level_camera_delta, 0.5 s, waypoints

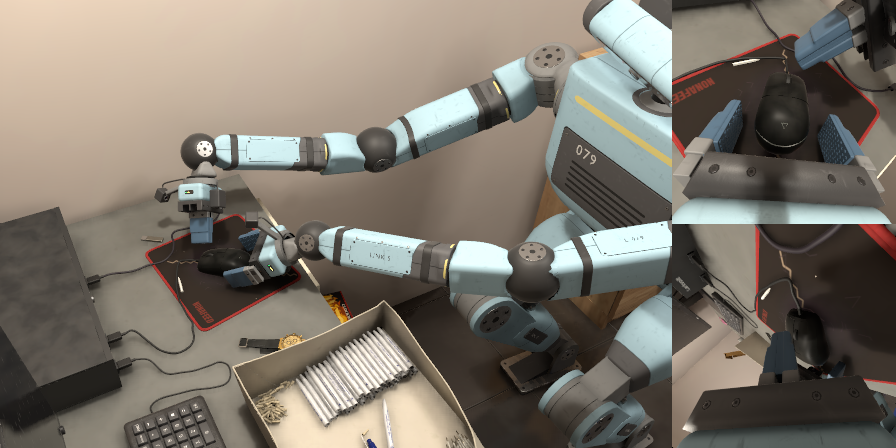R -253 946 1001, 5 69 -72, 30 68 67, 0. L -174 980 972, -87 48 16, 18 0 98, 94. Camera 1009, 1 67 74, 100 -2 0

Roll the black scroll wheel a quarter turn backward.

R500500500500499500500 L500500500500500500448
